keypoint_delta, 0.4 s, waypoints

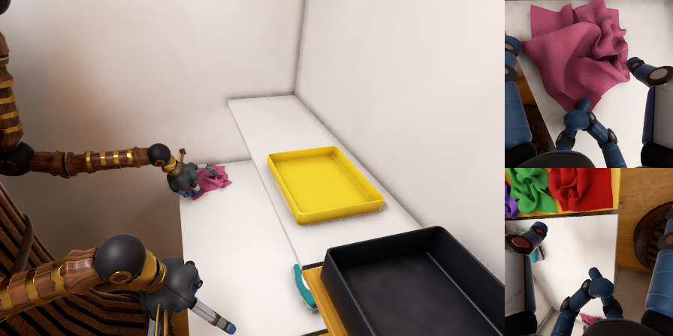R -118 679 358, 35 92 20, -79 17 60, 101, tips 0 -108 178, 153 0 150, 0 12 179, 26 0 114. L -210 798 916, 36 86 35, 62 -50 61, 89, tips 0 101 179, 139 0 161, 1 -8 177, 26 0 113. Camera 1615, 2 59 81, 100 -3 0

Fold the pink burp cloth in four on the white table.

R500500500497501502504499497t500500500i500500500m500500500r500500500 L504500477508499496498503494t500500501i500500499m499495503r499500500
